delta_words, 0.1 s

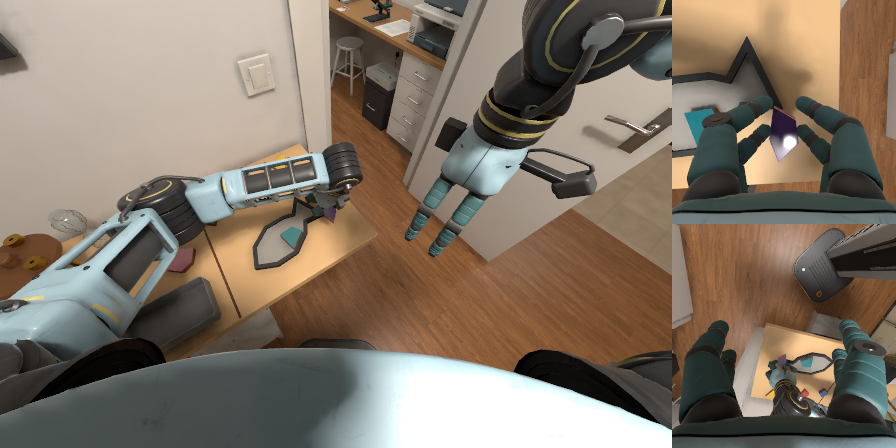R 162 271 191, 0 100 0, -65 0 -76, 112, tips 19 -66 131, 19 66 131, -19 66 131, -19 -66 131. L -29 500 377, -18 93 33, 86 -1 50, 23, tips 19 20 131, 19 -19 131, -19 -23 132, -19 23 132. Base. Camera 571, 0 85 52, 100 0 0

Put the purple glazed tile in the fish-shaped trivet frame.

R left 1 tipaway 0m500500500 L left 71 down 3 near 9 ccw 10 open 1t500500500i500500500m500506498r500493498 B500500500
